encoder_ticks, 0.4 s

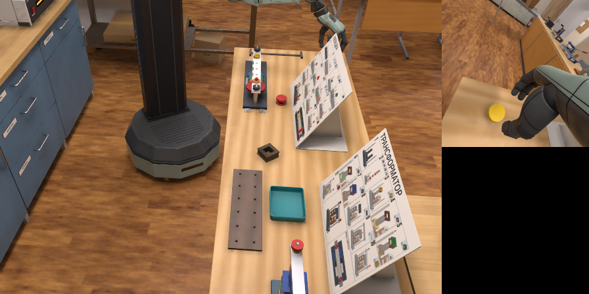R joints -50 45 54 -9 -63 14, 585 590 97, 0 -1 -100, 79 61 -1, 61, tips 19 16 149, 30 96 150, 8 97 150, -13 48 80. Torso joints 681. Base. Camera 1962 -674 1053, -67 34 -66, 44 90 2
1478,2555,2665,1948,1326,2207,61,19,16,149,30,96,150,8,97,150,-13,48,80,681,0,0,2048

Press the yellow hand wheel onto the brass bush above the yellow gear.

1475,2570,2566,1959,1421,2193,62,19,16,149,30,96,150,8,97,150,-13,48,80,681,0,0,2048
